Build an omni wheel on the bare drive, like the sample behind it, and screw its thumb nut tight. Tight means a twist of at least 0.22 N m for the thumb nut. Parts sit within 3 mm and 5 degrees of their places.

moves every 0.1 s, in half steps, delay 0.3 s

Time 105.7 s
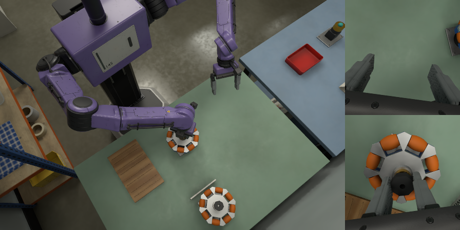C568 R501754327500600500590500456036e422672320 L549739372510588454402500478094e540681481

R500500500500658500500
R500500500500658500500
R500500500500658500500
R500500500500660500500e501490506
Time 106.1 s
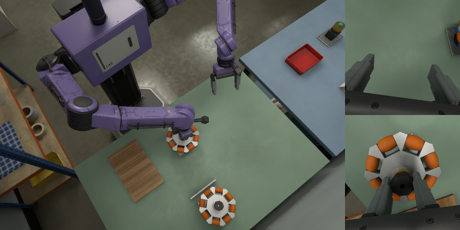C568 R501754327500600500524500403036e422672321 L549739372510588454402500478094e540681481

R500500500500660500500
R500500500500660500500
R500500500500658500500
R500500500500658500500
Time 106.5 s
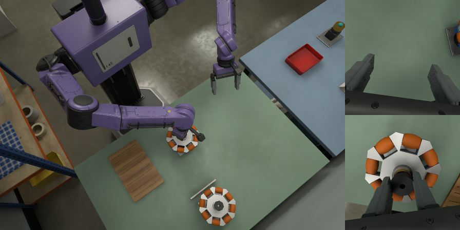C568 R501755327500600500441500420036e422671321 L549739372510588454402500478094e540681481

R500500500500658500500
R500500500500658500500e503488508
R500500500500660500500
R500500500500660500500
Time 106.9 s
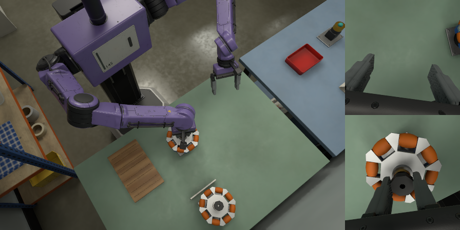C568 R501755327500600500400500494036e423670322 L549739372510588454402500478094e540681481

R500500500500660500500
R500500500500650500500
R500500500500610500500
hold
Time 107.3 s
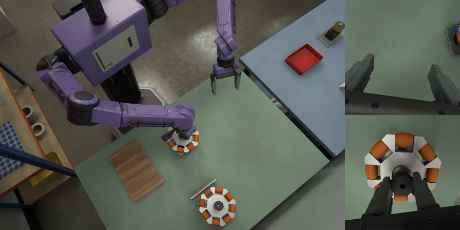C568 R501755327500600500432500573036e423668323 L549739372510588454402500478094e540681481

R500500500500526500500
hold
hold
hold
